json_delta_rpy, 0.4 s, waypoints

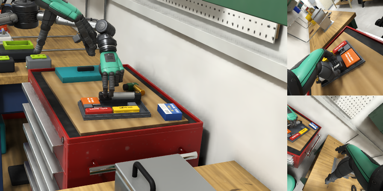R 328 -261 317, 0 0 -100, 100 0 0, 96, tips 15 -12 123, 21 106 124, 4 106 125, -13 107 122, -28 104 102. L 514 112 65, 5 3 -100, 1 100 3, 22, tips 15 -28 124, 23 -65 125, 6 -65 125, -11 -43 56, -22 -42 51. Base. Camera 223 -1207 570, 29 89 -35, 96 -28 8

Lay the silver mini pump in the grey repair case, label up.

{"right": {"position": {"x": 0.2, "y": -0.1, "z": -0.1}, "thumb": {"thumb_x": -0.1, "thumb_y": 0.0, "thumb_z": 0.0}}, "left": {"position": {"x": 0.3, "y": 2.3, "z": -21.3}, "grip": 0.08, "thumb": {"thumb_x": 1.0, "thumb_y": -24.0, "thumb_z": -8.0}, "index": {"index_x": -1.0, "index_y": 13.0, "index_z": -4.0}, "middle": {"middle_x": 0.0, "middle_y": 11.5, "middle_z": -4.2}, "ring": {"ring_x": -0.2, "ring_y": -0.2, "ring_z": -0.2}, "little": {"little_x": 0.4, "little_y": 0.0, "little_z": -0.1}}, "base": {"forward": 0.1, "left": -0.1, "turn_left": 0.0}}
